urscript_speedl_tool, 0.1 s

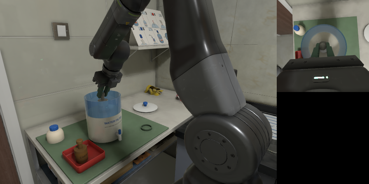R -163 227 698, -38 86 34, 67 0 74, 22. Camera 439, 0 30 95, 100 1 0

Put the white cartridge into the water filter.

speedl(in_tool([-0.043, 0.001, 0.074, 0.00, 0.00, 0.00]), a=5)
rq_move(255)
